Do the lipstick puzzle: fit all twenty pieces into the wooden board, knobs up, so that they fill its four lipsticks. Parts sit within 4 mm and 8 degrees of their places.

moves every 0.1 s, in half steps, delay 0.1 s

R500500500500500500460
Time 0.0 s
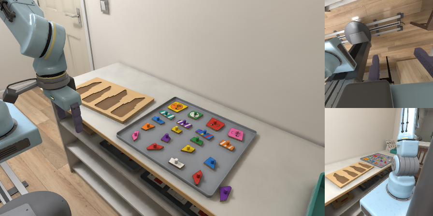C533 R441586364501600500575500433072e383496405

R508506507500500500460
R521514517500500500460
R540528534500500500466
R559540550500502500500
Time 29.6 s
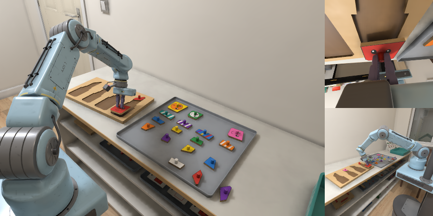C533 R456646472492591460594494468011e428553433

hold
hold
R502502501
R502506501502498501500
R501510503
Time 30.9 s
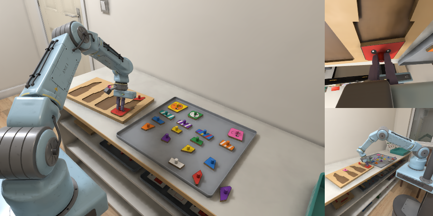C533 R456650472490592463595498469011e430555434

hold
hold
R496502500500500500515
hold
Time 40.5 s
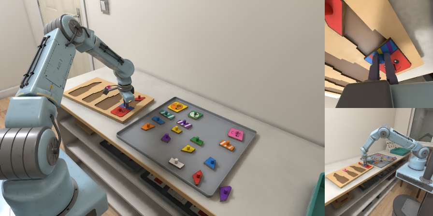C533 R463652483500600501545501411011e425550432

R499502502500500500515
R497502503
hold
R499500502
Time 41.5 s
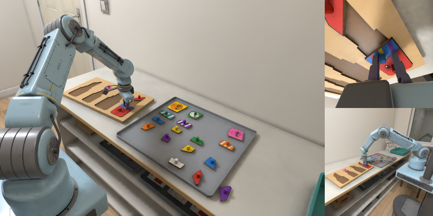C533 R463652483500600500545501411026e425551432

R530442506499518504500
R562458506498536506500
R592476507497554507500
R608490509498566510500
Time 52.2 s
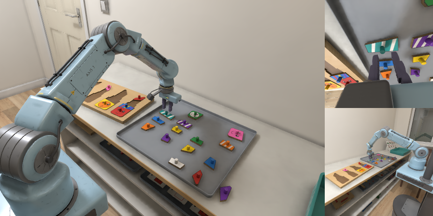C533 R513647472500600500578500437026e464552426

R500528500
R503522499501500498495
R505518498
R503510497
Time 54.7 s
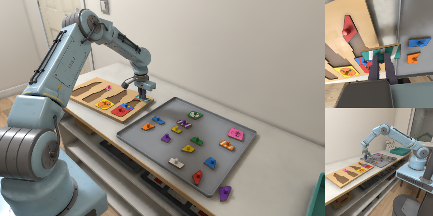C533 R480639484502600499580497441011e440544428

R384500542499496497500
R388502541499496497500
R396504538
R415514530498498499500
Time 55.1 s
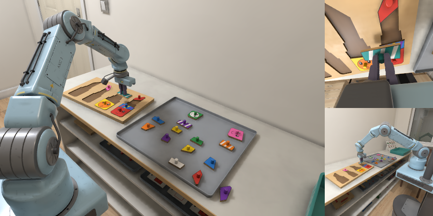C533 R456639493504600498582495443011e425547430

R435526523498498499500
R464534514
R490534504
R500522500
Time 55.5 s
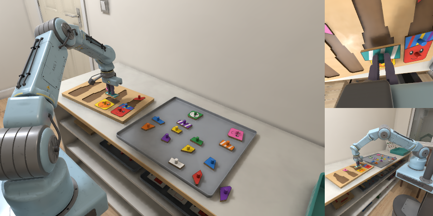C533 R441644498505600496583494444011e417553433

hold
hold
hold
hold
R503504499500498500500
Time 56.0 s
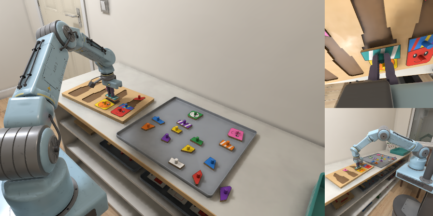C533 R441647498505600497583494444011e417555433

R503510499
R503512499
R502510501
R500506500
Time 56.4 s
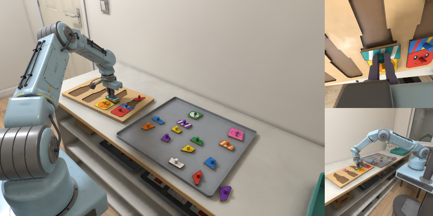C533 R442649498505600497583494445011e417556433

R499504497
R499502497
R498504499e491506501
R499506502
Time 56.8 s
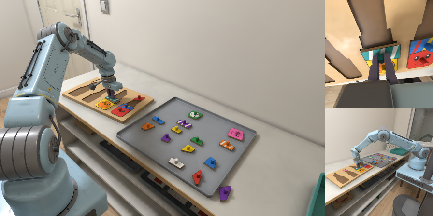C533 R442649498505600497583494445011e417556434

R495504502
R497502503
R497506501503500503500
R501510498505500509500
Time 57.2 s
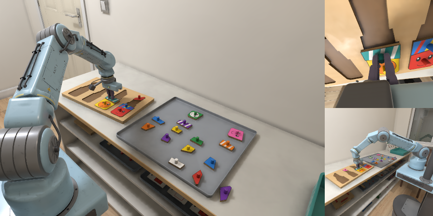C533 R441650498505600497583495445011e416558434

R501508498505500509500
hold
R500502500
hold
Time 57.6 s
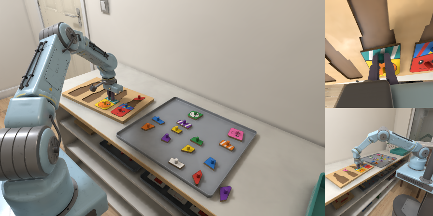C533 R441652498500600500583500445011e419556434

hold
R497502501500500500515
R497502503
hold
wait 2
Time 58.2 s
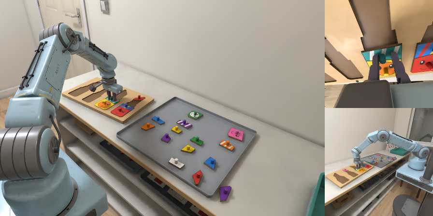C533 R441652499500600500583500445026e419557434

hold
hold
R497472501
R502448501500502500500
R531444493499516502500
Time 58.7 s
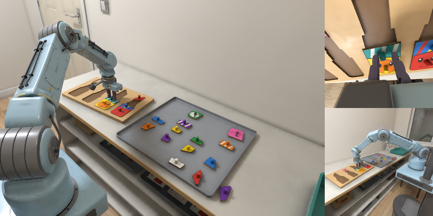C533 R440648499500600500583500445026e418555433

R567460484497536503500
R598478477494552504500
R613490472496564505500
R622498471495568507500
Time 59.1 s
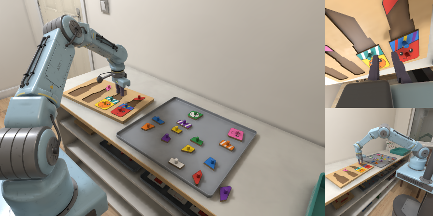C533 R456640495497600498563500422026e425550432

R624500470495568507500
R621502473497568507500
R622502471499570508500e573524501
R622500471501568507500
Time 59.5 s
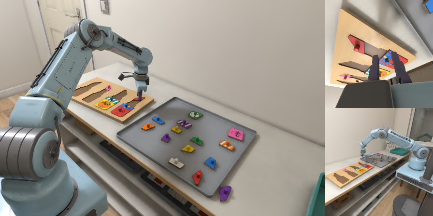C533 R483640488490600498515500401026e440553432

R622500471501568507500
R623500474501568507500
R621500473501568507500
R621500473503568508500
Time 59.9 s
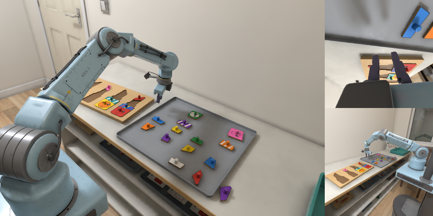C533 R510640482486599505464500407026e457559431

R623500474506568507500
R623502474507568505500
R620502475507568505500
R608508479507568503500
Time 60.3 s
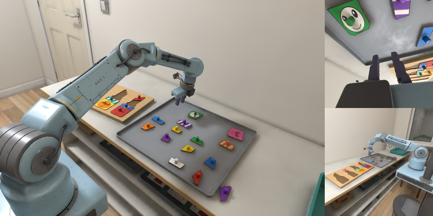C533 R537640476486598517422500437026e476567426

R589518482507566503500
R558526491506556500500
R532528496506544500500
R511518500504524500500e493512508
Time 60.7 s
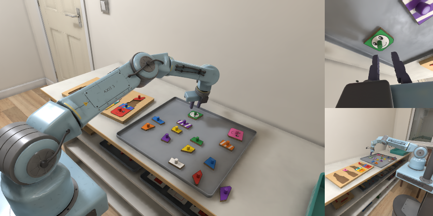C533 R553644473494596526402499478026e488575420

Re493506506
hold
R497500501
R497504501
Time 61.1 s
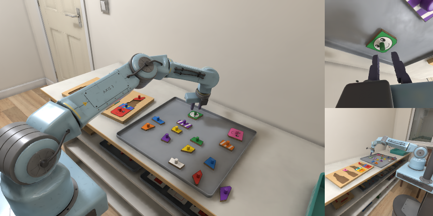C533 R554646473496596528401500485026e487577421

R499514502
R500524500
R501530498
R498528499500500500495
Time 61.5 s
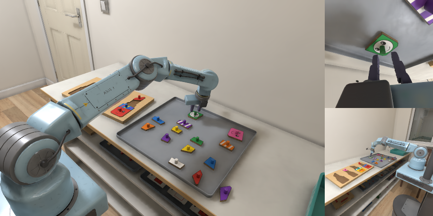C533 R554650473496596527401500485026e487578421

R496520499
R494512500
R496506500
hold
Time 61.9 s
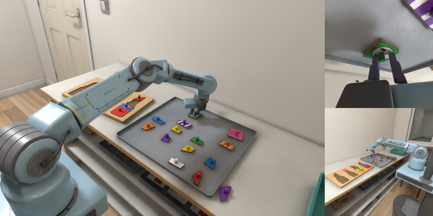C533 R553653473496596527401500485021e487580422

hold
R500500500500500500479
hold
hold
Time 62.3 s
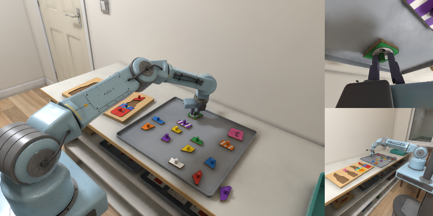C533 R553654473496596527401500485014e487580422

hold
hold
hold
hold
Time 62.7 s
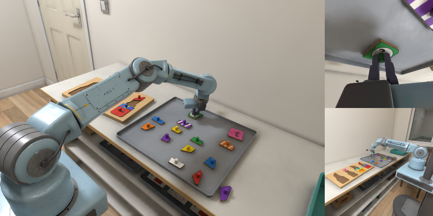C533 R553654473496596527401500485011e487580422

hold
R500476500
R497452501
R476436506500490500500
R451440510500478500500
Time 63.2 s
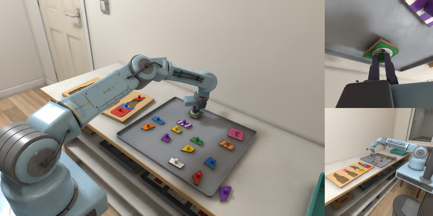C533 R553648473496596528401500485011e486577422

R413454519502468501500
R383476524502462501500
R368492527502458501500e414446526
R368498527502458501500
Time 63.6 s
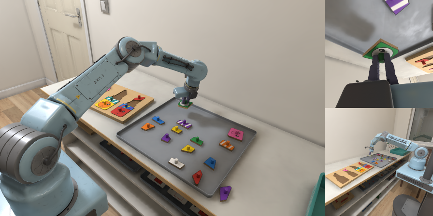C533 R535639477490596527407501464011e473562426

R368500527504458501500
R368500527504456501500
R368500527501456503500
R368500527501458503500
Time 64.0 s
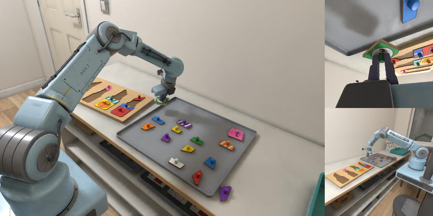C533 R507639482481595525423502436011e457553429

R369500525502460501500
R369500525503458499500e431482505
R368498527502458501500e431490505
R371500526502458501500
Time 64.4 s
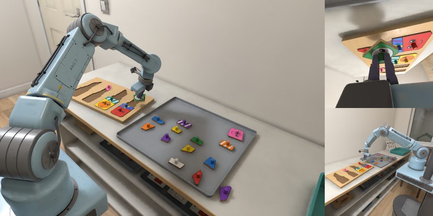C533 R478639488474595519448503415011e442548430

R371500526502458501500
R369500525502458501500
R369500525502458501500
R374500525502458501500
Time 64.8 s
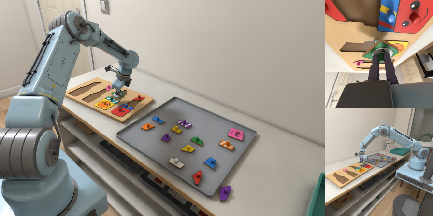C533 R449639494468594511477504403011e429547430

R374500525502458501500
R378502524504460500500
R397514519503466499500e449530508
R423526514500474500500
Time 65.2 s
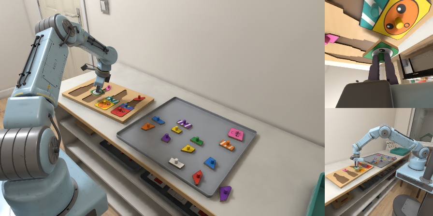C533 R422639499466594503509506401011e417550431

R459534510502484501500
R488534504
R499522497
hold
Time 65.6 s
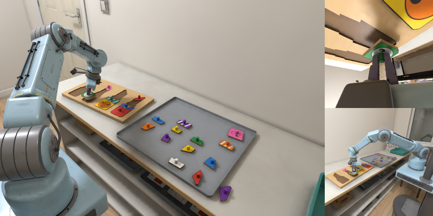C533 R411646501466594499522507403011e413557433

R500500500
hold
hold
R500504500497502501500
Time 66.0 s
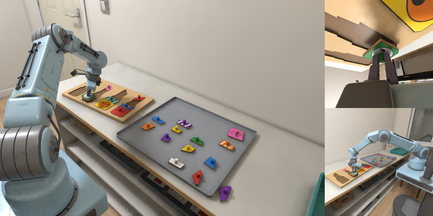C533 R411647501466594499522507403011e413557433

R499508502
R501512503
R499510502
R500510500
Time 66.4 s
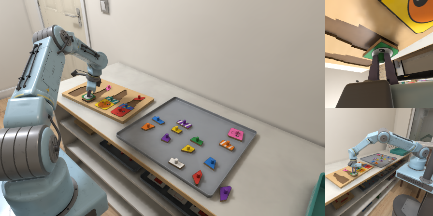C533 R411648502466594498521506402011e413559434

R503508499
hold
R501506498496500494500
R499508497494500489500
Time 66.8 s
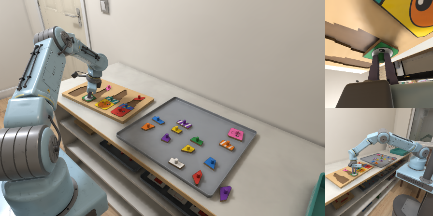C533 R411650502466594499521506402011e413560434

R499510497492500488500
R498506499
R500504500499500497500
hold
